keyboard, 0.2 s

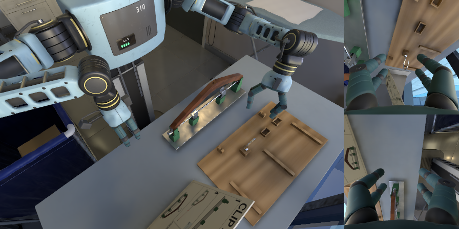R -167 491 276, 5 100 -7, -64 9 76, 69, tips 19 -43 131, 19 43 131, -19 43 131, -19 -42 132. L 293 522 374, -23 91 -36, 85 1 -52, 62, tips 19 39 131, 19 -39 131, -19 -39 131, -19 39 131. Base. Camera 682, -3 83 56, 100 4 0

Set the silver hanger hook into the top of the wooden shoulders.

R> x1 L> a16 f6 s41
